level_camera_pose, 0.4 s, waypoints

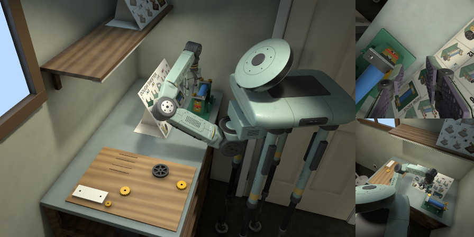R 94 872 1390, 0 100 0, -89 0 -45, 33. Base. Camera 1082, 2 61 79, 100 -3 0
R524718597500600500411500455033 B500500500

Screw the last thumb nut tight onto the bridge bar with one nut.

R513720578500600500440500420037
